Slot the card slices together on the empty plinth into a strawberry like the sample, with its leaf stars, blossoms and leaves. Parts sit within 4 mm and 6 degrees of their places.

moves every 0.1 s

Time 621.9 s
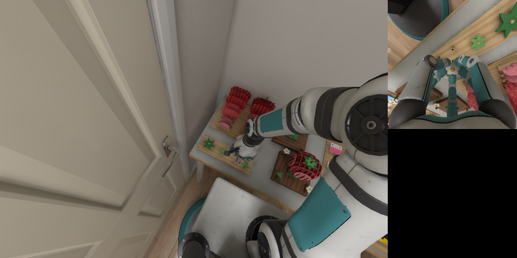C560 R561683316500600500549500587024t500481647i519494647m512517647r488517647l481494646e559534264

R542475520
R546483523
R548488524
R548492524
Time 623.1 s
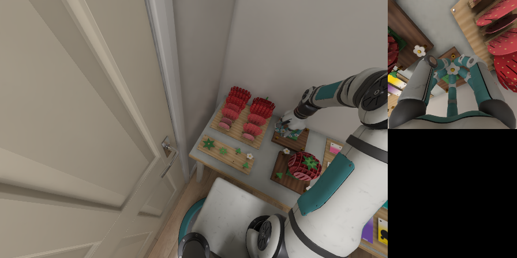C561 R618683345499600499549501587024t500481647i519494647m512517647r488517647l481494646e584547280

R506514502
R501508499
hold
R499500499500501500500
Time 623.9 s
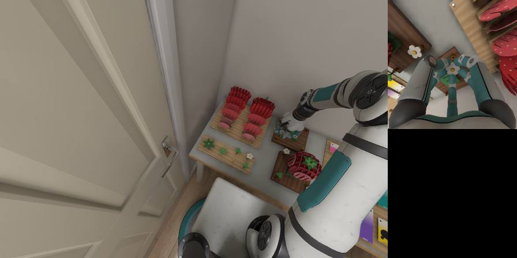C560 R618687346498600498550502587024t500481647i519494647m512517647r488517647l481494646e586550283

R500508501496500505500
R501508500498500503500
R500507499
R500507498
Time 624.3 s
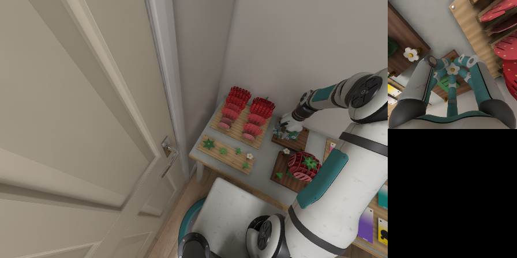C561 R618690346495600495550507587024t500481647i519494647m512517647r488517647l481494646e588554286

R500507499t500505498i494503497m495495497l505502498
R500506499
R500504499
R500502499
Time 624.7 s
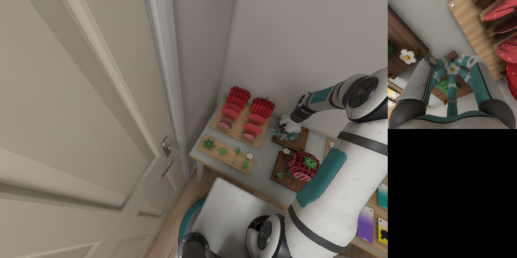C561 R618693346495600495550507587024t500481647i519494647m511517647r488517647l481494647e589555288

R501501499
hold
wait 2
Rt500502499i497501499m498497499r503497499l503501499
Rt500499500i499500500m500499500r500499500l501500500
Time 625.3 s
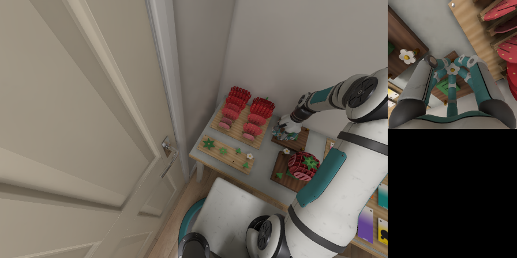C561 R618694346495600495550507587024t500481647i519494647m511517647r488517647l481494647e589556288

Ri501500500m500501500r500501500l499500500
Rt500499500m500501500r499501500
Rt500499500i501500500m501501500l499500500
Ri501500500m501501500r499501500l498500500
Rt500497500i503499500m502503500r498502500l497499500
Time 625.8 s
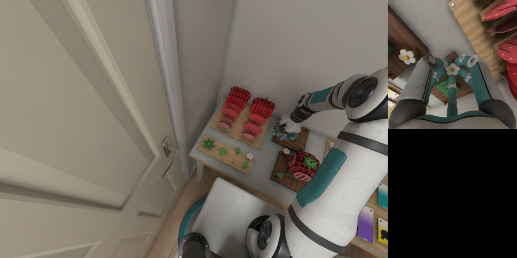C561 R618694346495600495550507587028t500479647i520494647m512519647r486518647l479493647e589556288

Rm501502500
Rm501501500r499501500l499499500
Rm500499500r501500500
R500497499t500500499i500500499r501499499
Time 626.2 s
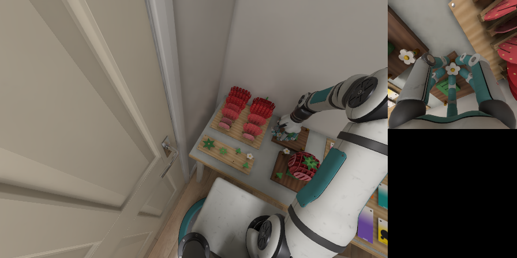C561 R618694346495600495550507587032t500476647i523493647m514520647r485520647l477493647e589556288

R500495499m500499499
R499488498
R498480497
R492475492
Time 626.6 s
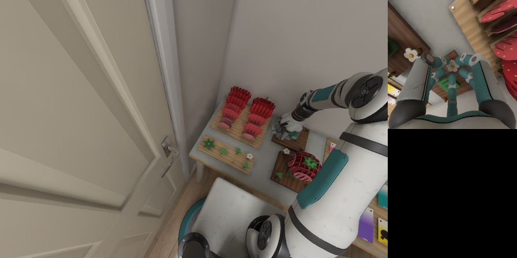C561 R618690346495600495550507587031t500477646i523493646m513519646r486519646l477492647e587553285

R481473483501499499500
R472475476
R466479472501500499500
R464484470501500499500
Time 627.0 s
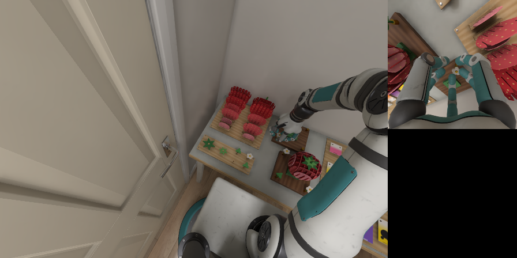C560 R606678337497600497549504587031t500477646i523493646m513519646r486519646l477492647e579542275

R463487469501500499500
R463490468
R462492468501500499500
R462494468
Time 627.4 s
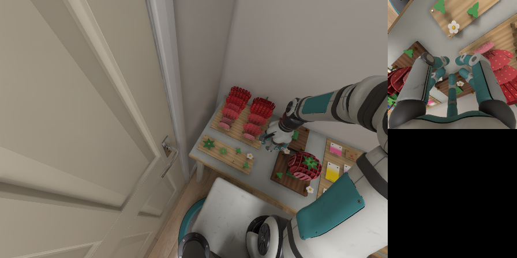C560 R589674323499600499549502587031t500477646i523493646m513519646r486519646l477492647e569533261

R462496468501500500500
R464500469501500500500
R466505471
R472510477500500500500
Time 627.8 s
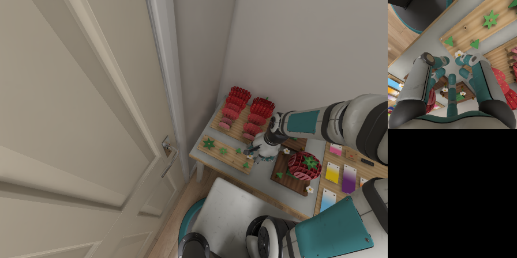C560 R573674310500600500549500587031t500477646i523493646m513519646r486519646l477492647e562530251

R482516485
R492517492
R498513497
R500507498
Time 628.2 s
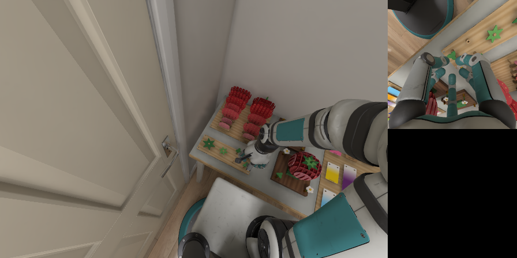C560 R568680306500600500549500587031t500477646i523493646m513519646r486519646l477492647e561531254

hold
R501500499
hold
hold
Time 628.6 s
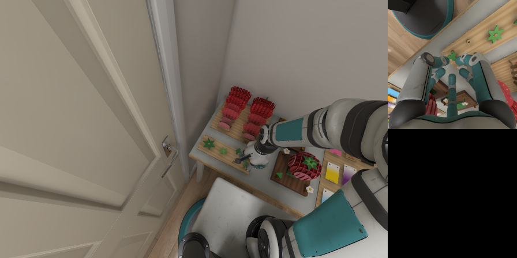C560 R568682306500600500549500587031t500477646i523493646m513519646r486519646l477492647e562531255

R501511500t500496500i504498500m503503500r498503500l497499499
R501522500r497504500l496499499
R501526500t500496500l496499500
R501524500
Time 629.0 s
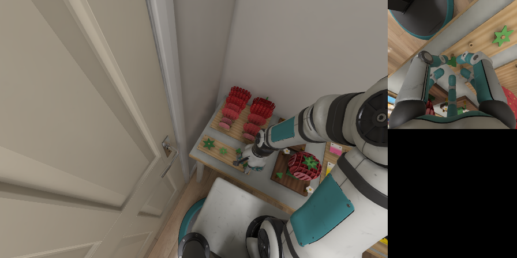C560 R568691306500600500549500587039t500472646i526491646m516522646r484522646l474492646e563534265

R501519499
R500513499
R500506499
hold
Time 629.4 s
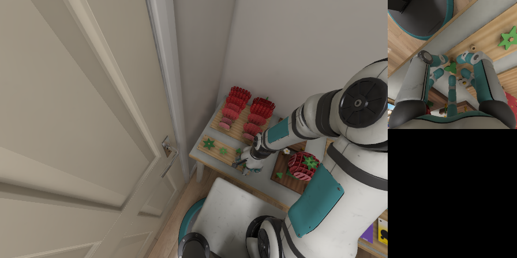C560 R568696306500600500549500587040t500472646i526491646m516522646r483523646l473491647e564538272

hold
Rt500501500i499500500m499499500r501499500l502501500
Rt500505500i496501500m497496500r503496500l505502500
Rt500508500i493503500m495494500r505494500l508503500
Rt500511500i490504500m494492500r506492500l510503500
Rt500511500i489504500m493491500r507491500l512503500
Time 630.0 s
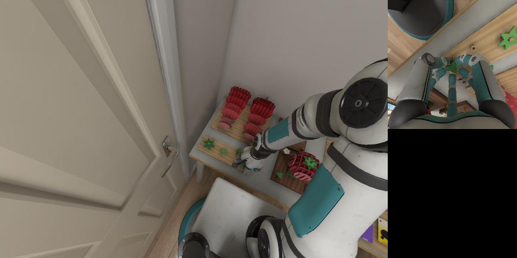C560 R568696306500600500549500587030t500478647i523493646m513518647r486519647l478493647e564538272

Rt500505500i495501500m497496500r505494500l501500499
Rt500498500i501498499m497496500r503496500
Rt500504498i494500497m498497498r502497498l508501497
Rt500508497i490502496m496494496r504495496l512503496
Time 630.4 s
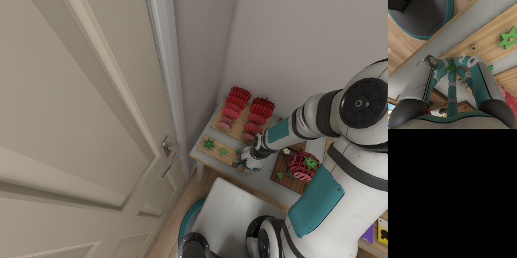C560 R568696306500600500549500587019t500481648i520494647m510513647r490513647l480494647e564538272

hold
R500498498r503496497l510502496
R501488499i491501496l510500496
R502475500
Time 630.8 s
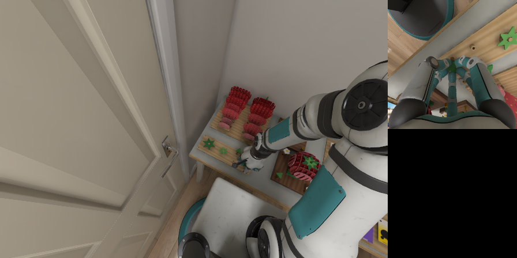C560 R568695306500600500549500587017t500483648i519496648m510513647r490513647l482496648e563536269

R508465503
R515461508
R527465515
R537473519
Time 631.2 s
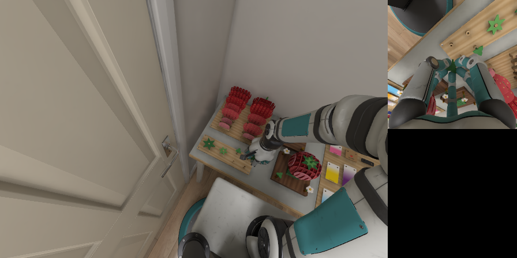C560 R575678311500600501549500587017t500483648i519496647m510513647r490513646l482496648e564531255

R543483521
R546490521t500507496i491500496m495495497r504496497l510499496
R547495520
R548498518
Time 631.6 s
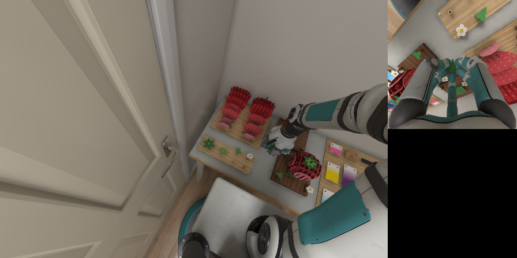C560 R594673320499600500549500587017t500483648i519496647m510513647r490513646l482496648e570533259

R549499516
R550499514
R551499512
R551500509
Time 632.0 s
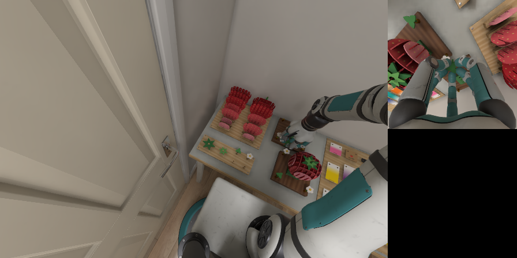C560 R617673326499600500549500587017t500483647i519496647m510513647r490513646l482496648e580537266

R551501507
R550503505
R547508502500501499500m496495497r504497498l510499496
R542514500
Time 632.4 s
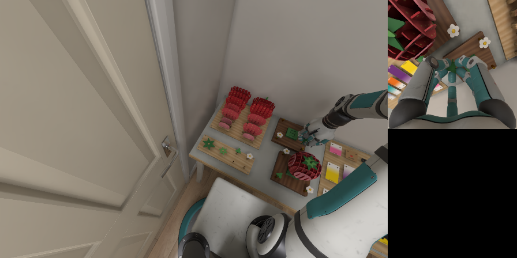C560 R639675329499600500550500587017t500483647i519496647m510513647r490513646l482496648e591544271

R530520498
R516522498
R506517499
R501511499
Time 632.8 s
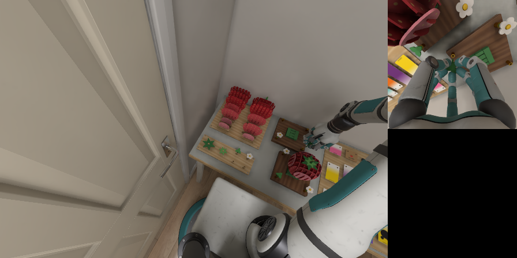C560 R647684329500600500550500587017t500483647i519496647m510513647r490513647l482495648e598550275

hold
hold
R500499500
Ri491499496r504497498
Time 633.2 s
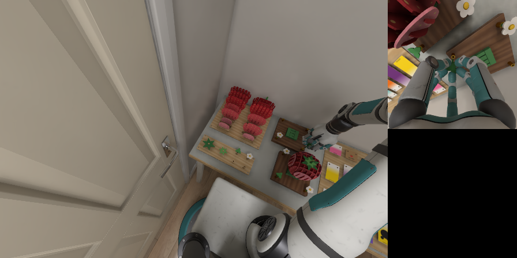C560 R648685329500600500550500587017t500483647i519496647m510513647r490513647l482495648e599551275

R500500499
R500503501497498503500
R501507503494497506500
R501509503
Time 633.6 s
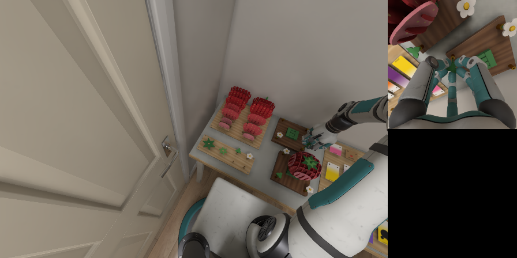C560 R648687329497600497548504587017t500483647i519496647m510513647r490513647l482495648e601554278

R501508501
R500507499500500500500
R499507498
R500506499
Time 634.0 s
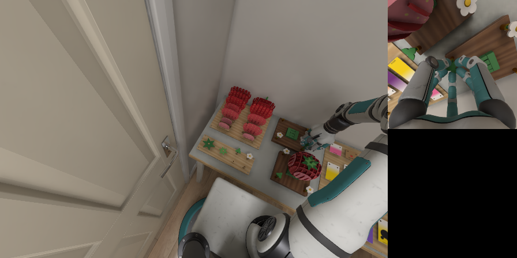C560 R648691330495600494547508588017t500483647i519496647m510513647r490513647l482495648e602557280

R500505499
R500503499
R499502499
R500501499
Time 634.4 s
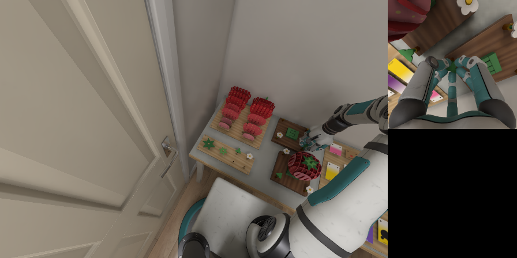C560 R648693330495600494547508588017t500483647i519496647m510513647r490513647l482495648e603558280

hold
hold
hold
Rt500504498i495499498m498498499r502499499l505499498
Rt500499500i499500500m500499500r500499500l501500500
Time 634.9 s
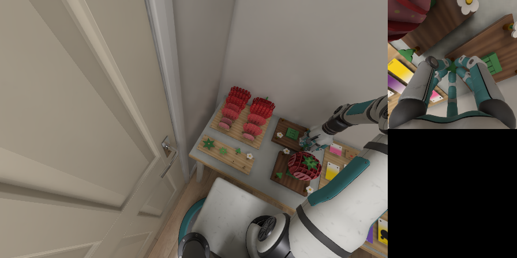C560 R648693330495600494547508588018t500482647i519495647m510513647r490513647l482495648e603558280

Ri501500500m500501500r500501500l499500500
Rm500501500r499501500
Rt500500499i501500500m501501500l499499500
Rt500499500i501499500m501501500r499502500
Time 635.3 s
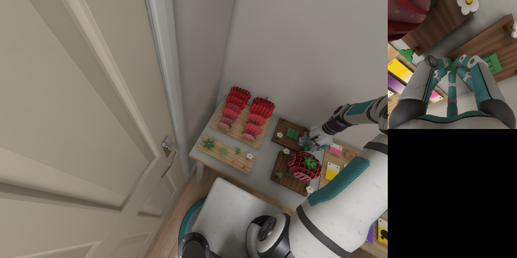C560 R648693330495600494547508588021t500481647i521496648m511514647r489514647l480495649e603558280

Rt500495499i504498499m503504499r497504500l495498499
Rt500491499i508496499m505507500r496507500l493496498
Rt500493499i506496499m504506500r496506500l494497498
Rt500497500i503498500l497498499
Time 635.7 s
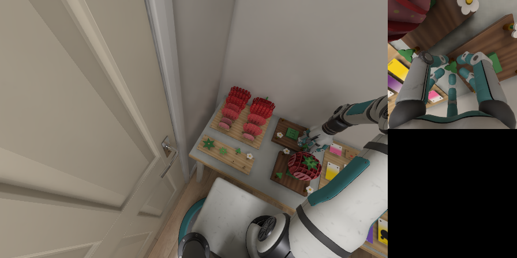C560 R648693330495600494547508588034t500473647i526493647m514519647r486519647l475493647e603558280

Ri499499500l500499500
Ri498500500
R499498500l501500500
R499495500
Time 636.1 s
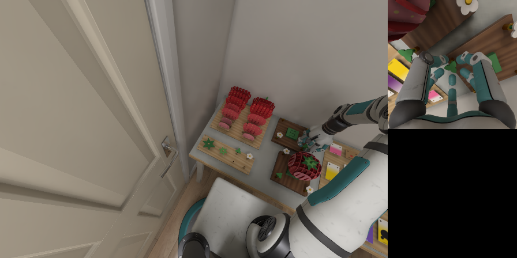C561 R648693330495600494547508588036t500473647i525492647m515521647r485521647l475492647e603558280

R500488500
R499480501
R496477511501500499500
R492479527503501498500
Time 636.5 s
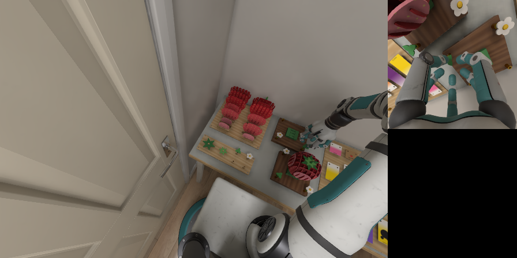C560 R647685334496600496548506588036t500473647i525492647m515521647r485521647l475492647e600555279

R489486539503501497500
R488493542503501497500
R490502536503501498500
R493511524502501499500
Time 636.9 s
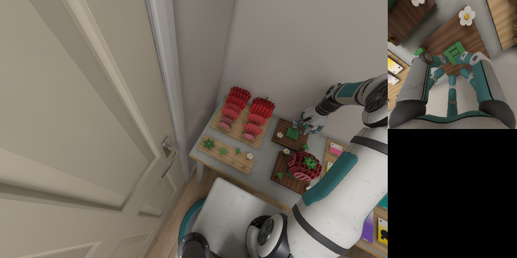C561 R642684351500600499549501587036t500474647i525492647m515521647r485521647l475492647e597557285

R496514513
R498512504
R500507500
hold
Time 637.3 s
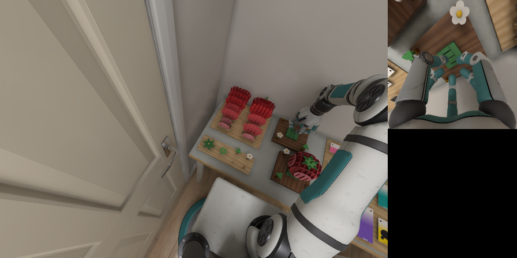C561 R642688354500600500550500587036t500474647i525492647m515521647r485521647l475492647e597561288

hold
hold
R500499498501500499500t500497500i503499500m502503500r498503500l497499500
R500499497t500494500i506498500m504506500r496505500l494498500
R500500498t500490500i509497500m506508500r494508500l491497500
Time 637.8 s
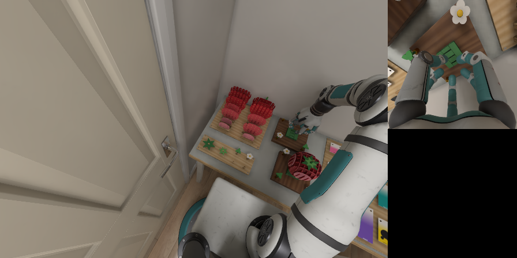C561 R642688353501600501550499587041t500471647i527491647m517523647r483523647l473491647e597561288

R500501498t500489500i511496500m507509500r493509500l489497500
R500502499t500489500i512496500m507510500r493510500l489496500
R500503499t500489500i512496500m507510500r493510500l488496500
R500505499t500490500i510497500m507509500r494509500l490496500
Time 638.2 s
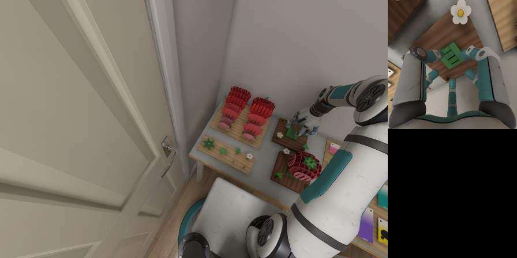C561 R642689353501600501550499587064t500459647i538487647m523532647r477532647l462488647e597561288

R500506499i507498500l493498500
R500507499
R500508499
R500508499
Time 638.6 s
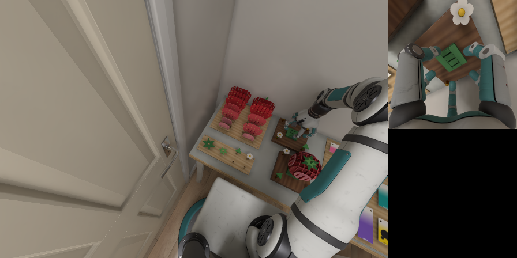C561 R642693353500600500550499587081t500451647i546485647m529539647r472539647l454485647e598563289

R500509499
R500510499
R500510499
R501509499
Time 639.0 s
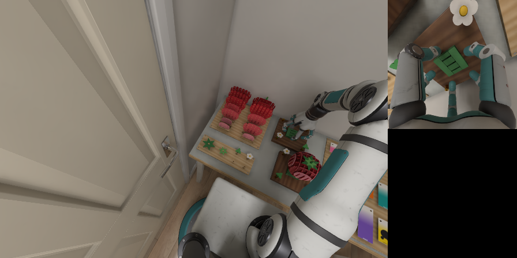C561 R642697353500600500550499587082t500451647i546485647m529539647r472539647l454485647e599566291

R501508499
R500506498
R500504499
R500502499
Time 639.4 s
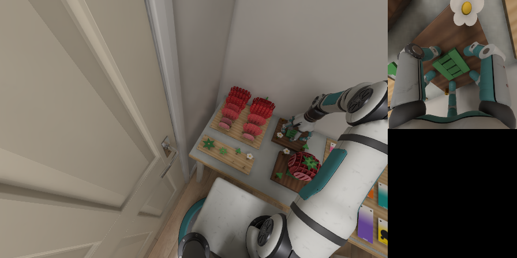C561 R642701353500600500550499587082t500451647i546485647m529539647r472539647l454485647e600568292

hold
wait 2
Rt500504500i497501500m497497500r502497500l503501500
Rt500506500i495502500m496496500r503496500l505501500
Rr503496500
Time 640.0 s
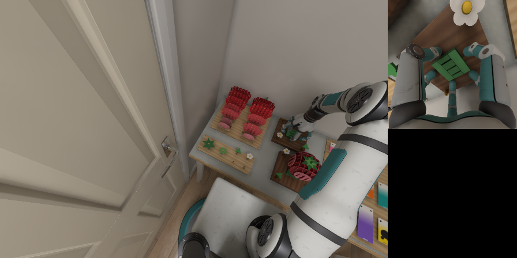C561 R642701353501600501550499587079t500453647i546485647m528539647r472539647l455485647e600568292

Rt500506500i495502500m497495500r503496500l505502500
Rt500506500i495501500m497495500r503495500l505502500
Rt500506500i495501500m497495500r503495500l505502500
Rt500501500i495501500m497495500r503495500l505502500
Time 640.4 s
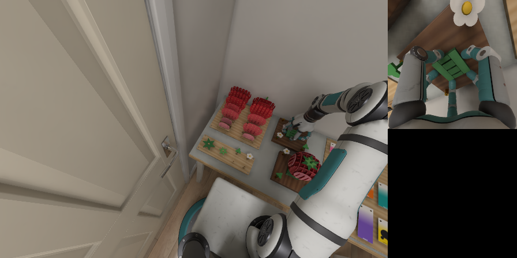C561 R642701353501600500550499587065t500460647i539487647m524533647r476533647l461488647e600568292

Ri495502500m499499500r500499500l505502500
Rt500500499i499500500l505502500
Rt500504499i498501499m498497499r502497499l502500499
Rt500509498i492503497m494490497r507491497l508502497
Rt500514496i484505494m489484494r511485494l514504494
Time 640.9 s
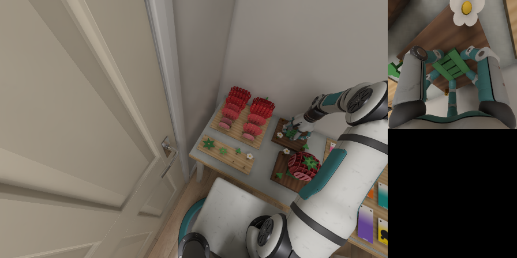C561 R642701353501600501550499587063t500460647i537488647m523532647r477532647l464489647e600568292

Rt500516495i480506493m487482492r512482493l518506493
Rm489483492r509483493
Rm493483493l518505493
Rr506484493
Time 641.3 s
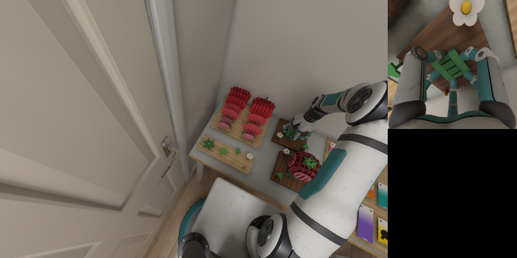C561 R642701353500600500550499587058t500460647i536489646m518531646r481531646l465489646e600568292

Rm496483494r506484494
hold
Rm496482494r505483494
hold
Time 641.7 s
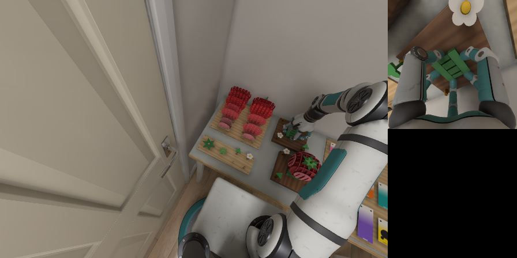C561 R642701353500600500550500587058t500460647i536488646m519531646r481531646l465489646e600568292

hold
R499499498i481505493m497482493r504483494
R498499496
R497499494m498481494r503482494
